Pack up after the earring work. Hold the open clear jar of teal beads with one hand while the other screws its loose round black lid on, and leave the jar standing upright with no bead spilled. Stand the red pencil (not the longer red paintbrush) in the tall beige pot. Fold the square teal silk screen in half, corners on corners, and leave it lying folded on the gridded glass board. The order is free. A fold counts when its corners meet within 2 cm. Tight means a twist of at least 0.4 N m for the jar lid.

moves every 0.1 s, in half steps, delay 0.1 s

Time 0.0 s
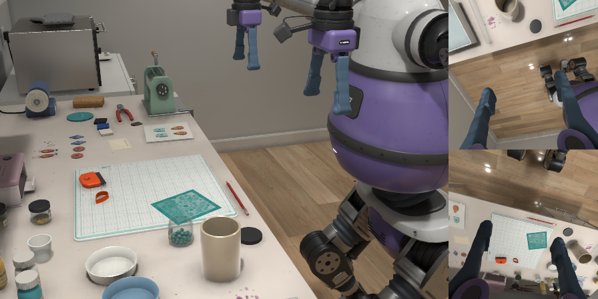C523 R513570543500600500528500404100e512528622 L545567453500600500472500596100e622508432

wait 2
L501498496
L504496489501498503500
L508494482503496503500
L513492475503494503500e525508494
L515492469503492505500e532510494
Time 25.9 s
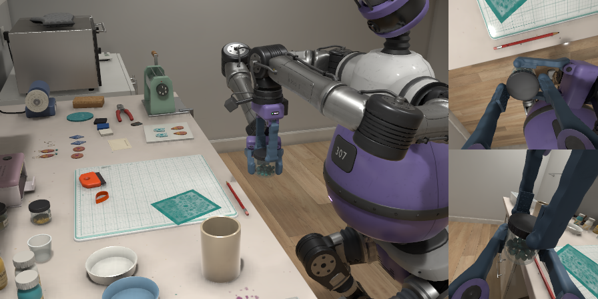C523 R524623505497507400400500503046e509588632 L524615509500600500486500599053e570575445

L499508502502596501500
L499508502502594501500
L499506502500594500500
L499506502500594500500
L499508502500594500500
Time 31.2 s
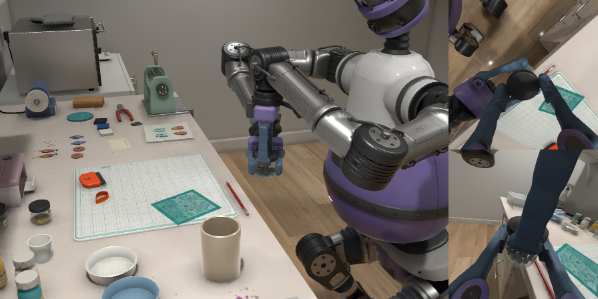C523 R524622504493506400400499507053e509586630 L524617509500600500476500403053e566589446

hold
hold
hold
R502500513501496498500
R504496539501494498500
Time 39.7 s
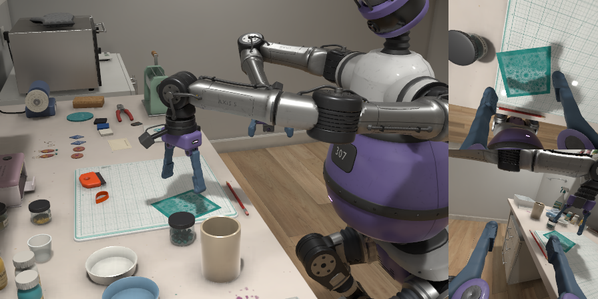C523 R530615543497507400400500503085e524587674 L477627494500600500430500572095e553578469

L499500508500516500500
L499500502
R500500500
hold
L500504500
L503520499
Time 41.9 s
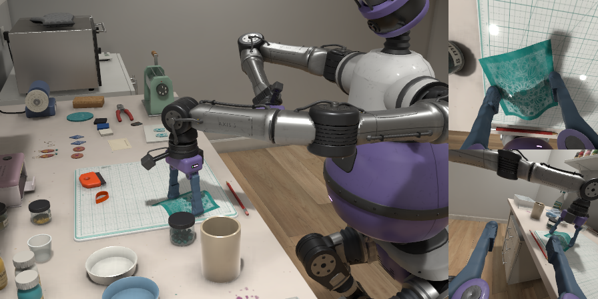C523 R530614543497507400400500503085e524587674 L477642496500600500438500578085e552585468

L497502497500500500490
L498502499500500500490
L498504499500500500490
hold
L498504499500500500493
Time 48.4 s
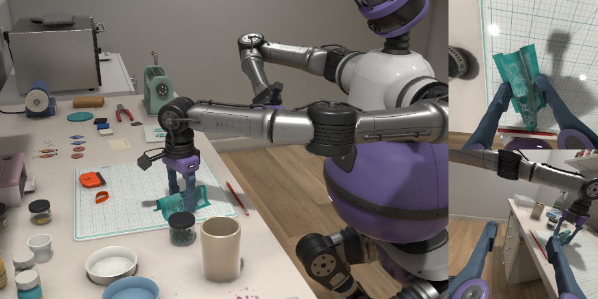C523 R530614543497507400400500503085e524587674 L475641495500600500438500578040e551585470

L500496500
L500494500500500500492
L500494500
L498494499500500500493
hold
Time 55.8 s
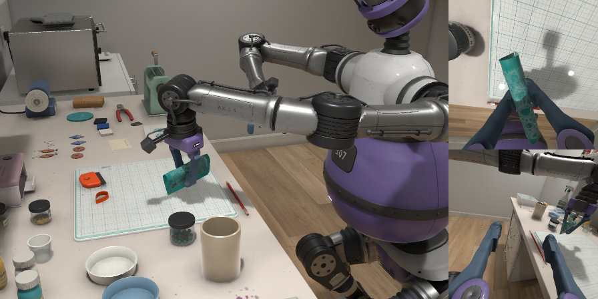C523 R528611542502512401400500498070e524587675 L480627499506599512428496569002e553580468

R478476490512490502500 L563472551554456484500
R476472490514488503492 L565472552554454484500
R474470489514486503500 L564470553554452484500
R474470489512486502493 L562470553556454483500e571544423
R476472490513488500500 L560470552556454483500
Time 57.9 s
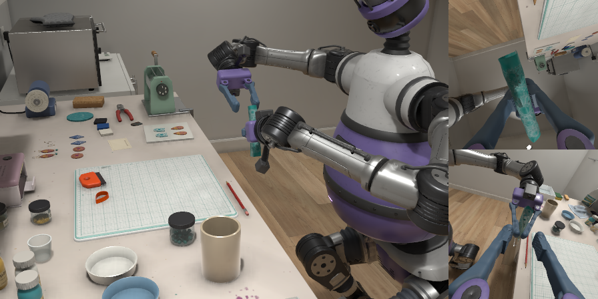C523 R514595536526537411404500472035e516588661 L516608528474537589404500472002e591600428

R509516467
R509514467
R510512470
R508510475
R504506487
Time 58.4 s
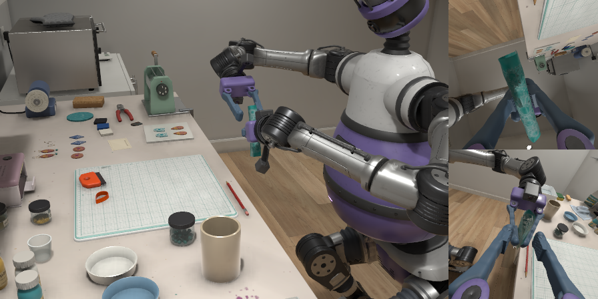C523 R516598528526537411404500472035e514588656 L516608528474537589404500472002e591600428

hold
hold
R500500500500500500465
hold
hold
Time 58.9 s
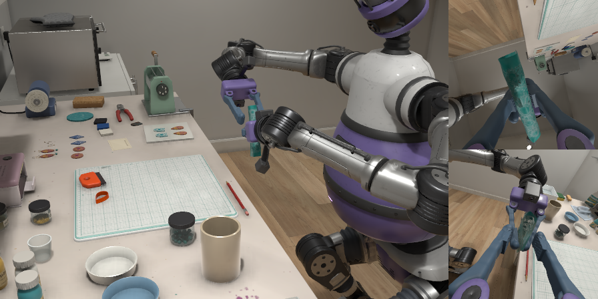C523 R516599526526537411404500472021e513588654 L516608528474537589404500472002e591600428

hold
hold
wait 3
L500500500500500500510
hold
hold
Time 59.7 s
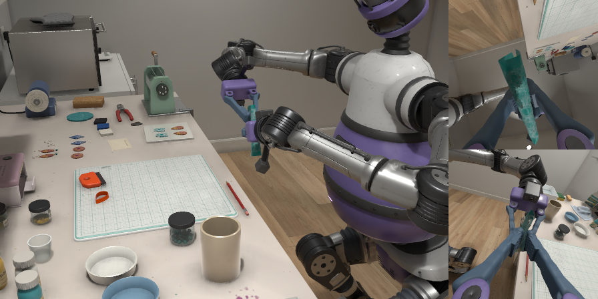C523 R516599526526537411404500472001e513588654 L516608528474537589404500472011e591600428

hold
hold
L503496491
L507490479
L510488472
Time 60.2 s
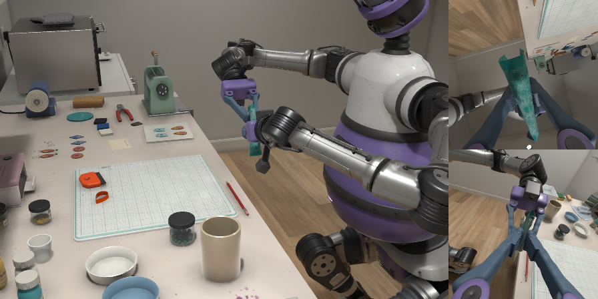C523 R516599526526537411404500472001e513588654 L516607526474537589404500472012e593600427

L508488471
L507488473
L506490475
L506494483
hold
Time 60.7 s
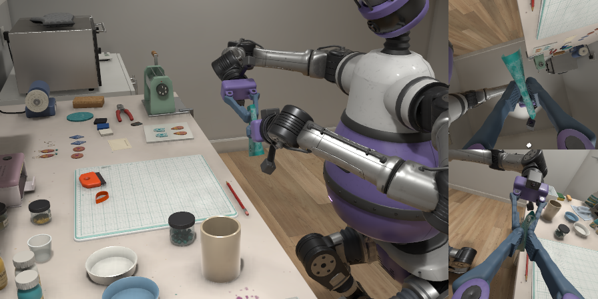C523 R516599526526537411404500472001e513588654 L518605519474537589404500472012e598600425

L500500500
L499500502500500500494
L500500500500500500494
L500500500500500500494
hold
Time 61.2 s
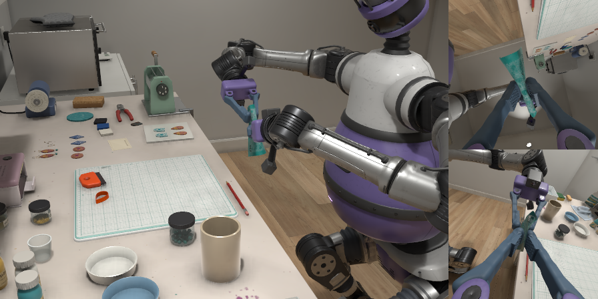C523 R517599526526537411404500472001e513588654 L518605519474537589404500472003e598600425

hold
hold
L500500500500500500495
hold
hold
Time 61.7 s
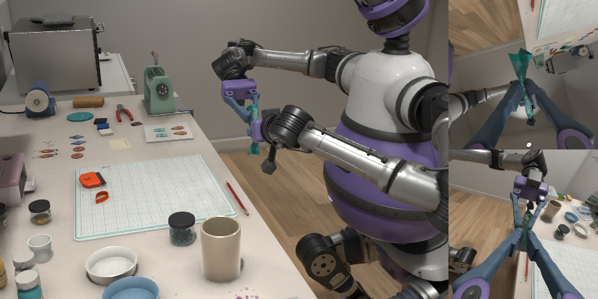C523 R516599526526537411404500472001e513588654 L518605519474537589404500472001e598600425

hold
L501500498500500500514
hold
L500500500
hold
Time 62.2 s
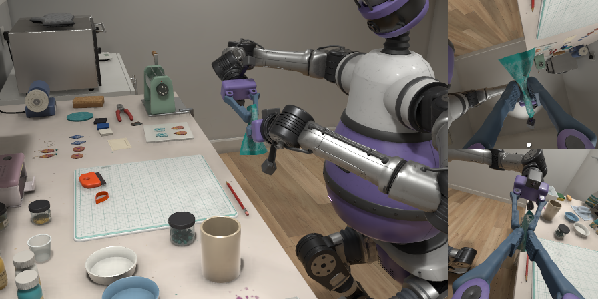C523 R516599526526537411404500472001e513588654 L518605519474537589404500472016e598600425

L499498502
L497482508e490484503
L496462513
R500500500 L494454517
L495460515
L499474510
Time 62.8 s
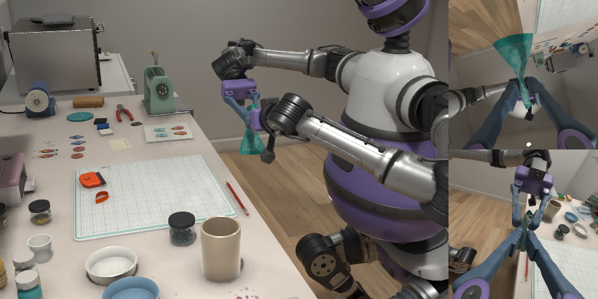C523 R516599526526537411404500472001e513587654 L517597522474537589404500472016e594595427

hold
hold
L500500500500500500485
hold
hold
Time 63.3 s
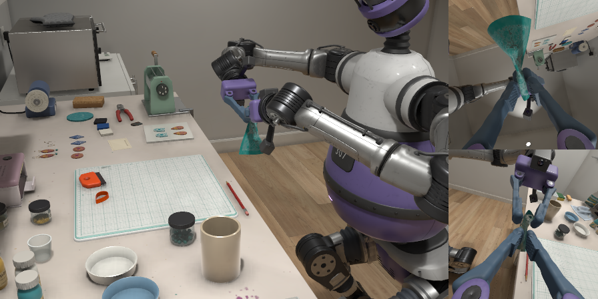C523 R516599526526537411404500472001e513587654 L517595523474538589404500472015e593594427

L497502501
L498500499
L500500500
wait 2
L501500498500500500513
hold
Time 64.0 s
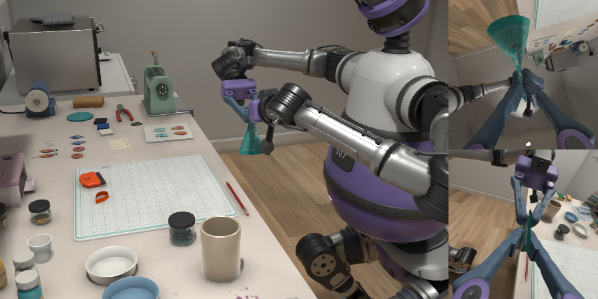C523 R516599526526537411404500472001e513587654 L517595523474538589404500472002e593595427

L500500500
hold
hold
L502516494
L504536487
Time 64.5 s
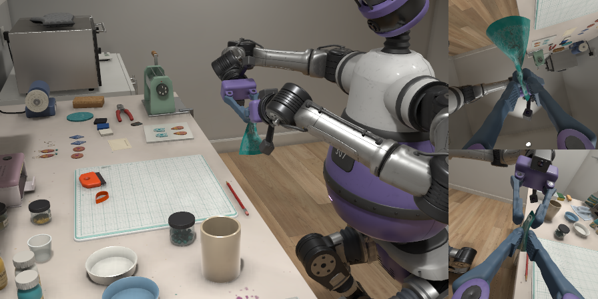C523 R516599526526537411404500472001e513587654 L517595523474538589404500472015e593595427

L505554479
L506562475
L508554477
L506540483
L503522492
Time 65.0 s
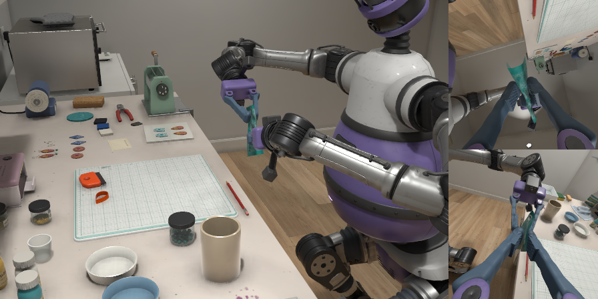C523 R516599526526537411404500472001e513587654 L519610517474537589404500472015e600602425

hold
L501502498
L501502498500500500493
L500500500500500500493
L499500502500500500493
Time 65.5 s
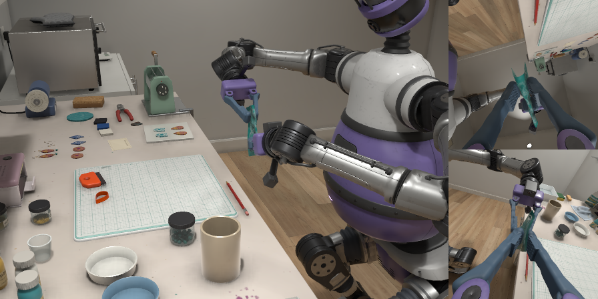C523 R516599526526537411404500472001e513587654 L519611516474537589404500472009e600602425

L499500502
L500500500500500500495
hold
hold
hold
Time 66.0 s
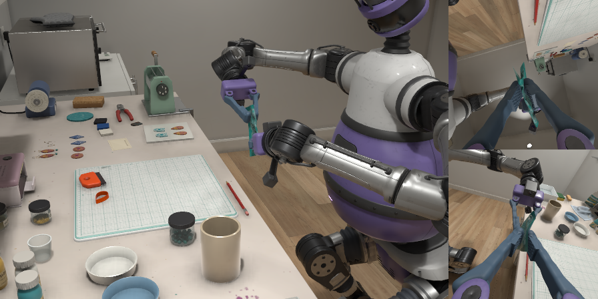C523 R516599526526537411404500472001e513587654 L519611517474537589404500472002e600602425

hold
hold
hold
hold
R500500500500500500529
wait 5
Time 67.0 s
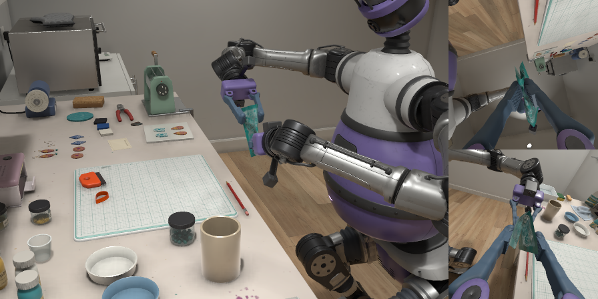C523 R516599526526537411404500472030e513588654 L519611517474537589404500472002e600602425

R497496508
R492490529
R484484547500502500500 L496496492
R474482559500504500500 L486490478
R458488555502512501510 L471488467496500505500
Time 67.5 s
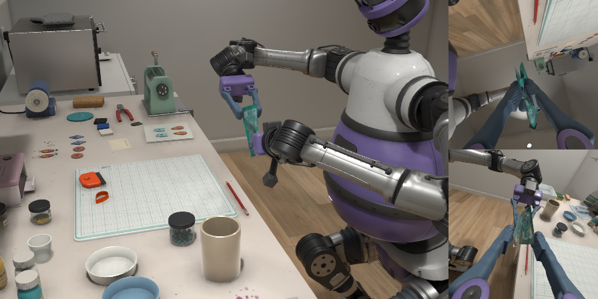C523 R514597533525537411404500473030e516588662 L518610515474537589404500472002e600602425

R435504543502526501500 L453494465484500516500e479486506
R413520527503538499521 L437504468473500529500e467480510
R399532517503548499500 L421518477462500542500
R394538513504552499511 L415528484455500550500
R395538511504552499500 L412530487453500552500
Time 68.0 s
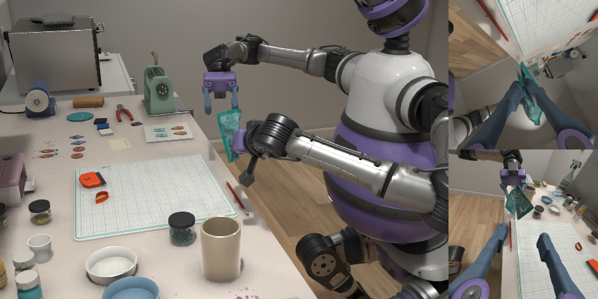C523 R492601542496539408400501505056e520583669 L502612507464549580408470476002e591599428

R401536511503550499511e501428479 L416528486454500550500
R414530511502544501500e500430475 L426524488459498545500
R425526510502538501500e493478478 L436520491465498541500
R421528509503538499511e482530479 L433520492465500541500
R407532513503546499500e475558473 L422524488459500547500
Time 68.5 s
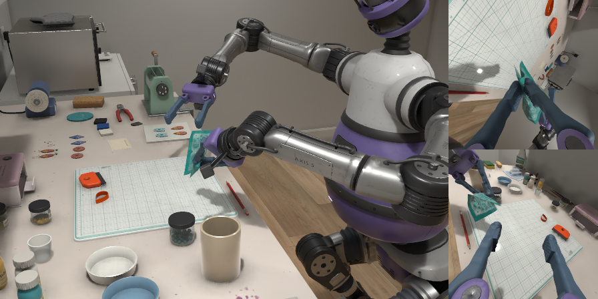C523 R468610545460542418411501545077e519576663 L482619504441555559430429497002e582598433

R399536512503550499512e474560464 L417528489459500547500
R396538507502550501500e472550446 L423530497466500539500
R401544494502546501500 L432534507476498528500
R412548472502540501500 L442538516486498516500
R424548457502532501500 L453538520
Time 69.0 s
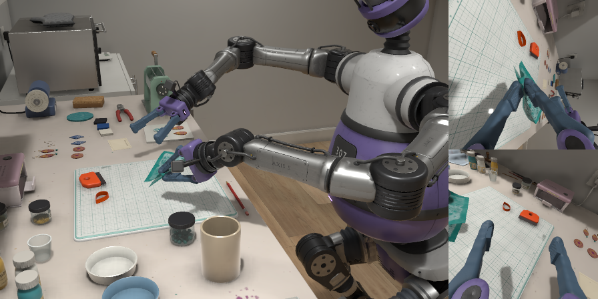C523 R441620546430544443437501578096e511589647 L461627504424548543457412522002e572601441

R435546448500524500500e483532401 L466532518499500502500
R449540451500518500500e490524410 L479520512e483502518
R464530463502512501500 Le491496508
R478518478500508500500 L497500501
hold
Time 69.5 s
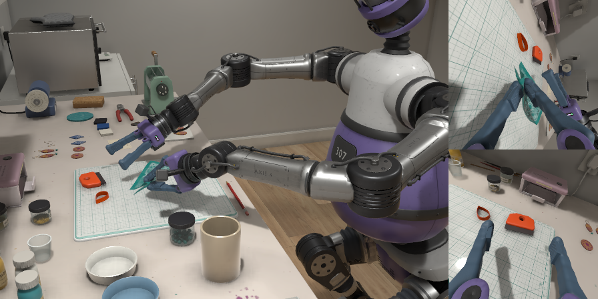C523 R427631535421544457452500588096e509596627 L454633507423547543459412523002e568603446

hold
R501500498
hold
hold
R486512491
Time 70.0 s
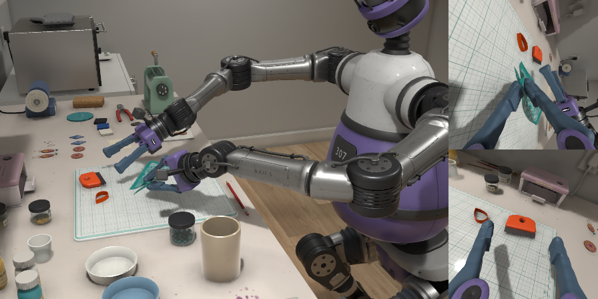C523 R426631534421544458453500588096e509596626 L454633507423547543459412523002e568603446

R470522483
R465528480
R468522481499502502500
R475516485
R480512489
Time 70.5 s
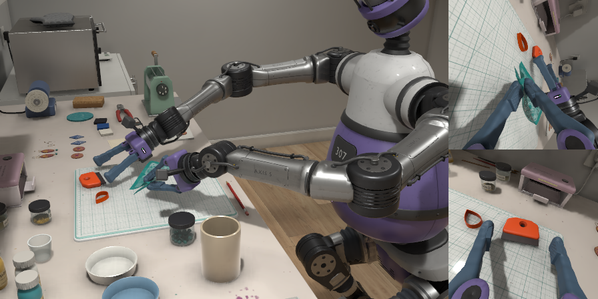C523 R419637529420544458454500589096e510600615 L454633507423547543459412523002e568603446

R484510492
R486510491
R491506495
hold
R499500502
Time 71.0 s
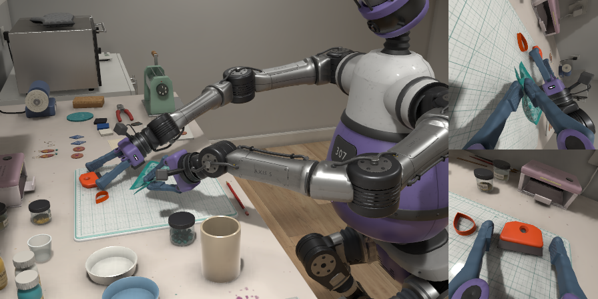C523 R415639527420543458454500589096e511601610 L454632507423547543459412523002e568603446

R499500502500500500462
hold
R500500500
hold
hold
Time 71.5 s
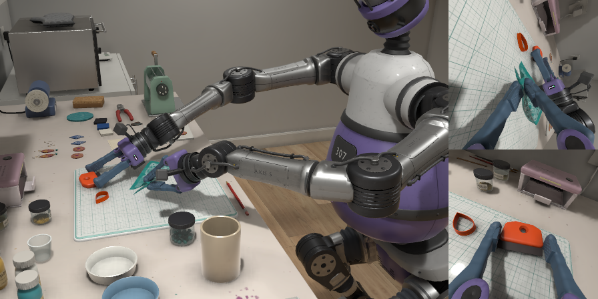C523 R415639528420543458454500589073e511601610 L454633507423547543459412523002e568603446

hold
R500486500
R500468500 L497498501
R503456503500496500500 L484490509
R505454504500490500500 L466484518
R508450509501482498500e492458535 L451486526
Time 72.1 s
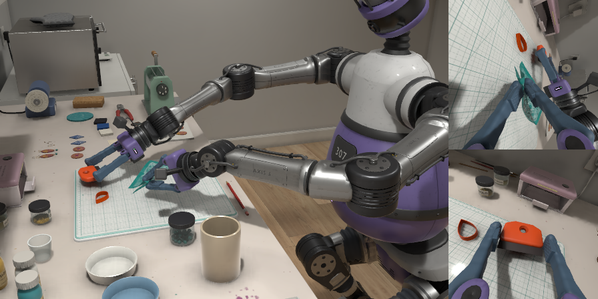C523 R415632528421543457452500588073e510597613 L452631508423547543459412522002e565602449

R511444512500478500500 L443492531
R511452512500480500500 L440496535500498500500
R508468507500486500500 L438500534
R506484502500492500500 L436502533499498502500
R502494501 L436502533499496502500
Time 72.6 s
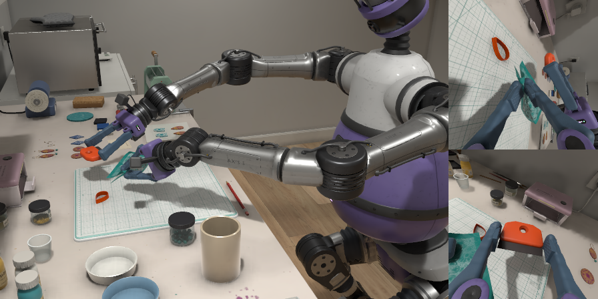C523 R418620530429544445439500579073e509589622 L436629517423547543458412522002e553603469

L442502529
L452506524
R507502504500496500500 L474514514
R516506510500490500500 L497522503
R519506513500488500500 L506522494
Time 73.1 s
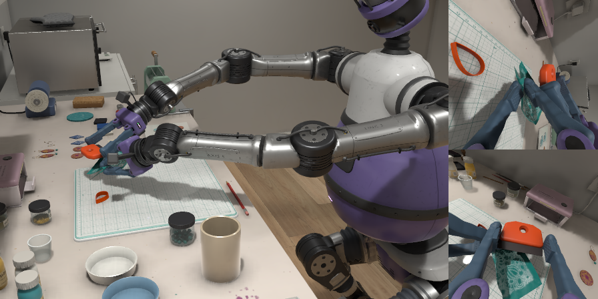C523 R419621531430544443437500577073e509589625 L425632523422547541458412522002e547604487

R517506512500488500500 L508522494
R517506512500490500500 L510522495
R516506510500490500500 L510522495
R511502506 L511520493
L510520497
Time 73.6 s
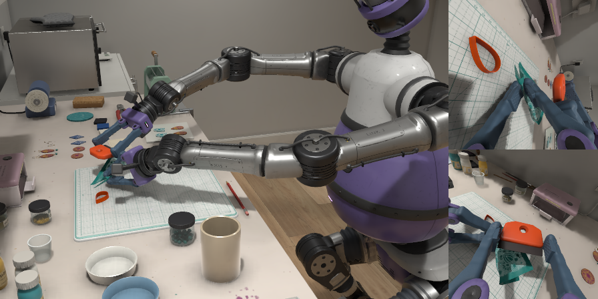C523 R423622534436543436429500571073e509590631 L427638522422547541458412522002e549608482

L505512497
hold
hold
hold
hold
R494520500
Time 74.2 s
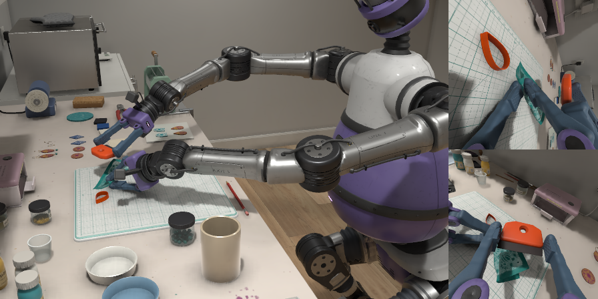C523 R424622534436544436429500571073e509590631 L428639521422547541459412522002e549609481

R491538501
R490544503
R490540503
R496534501
R498530499
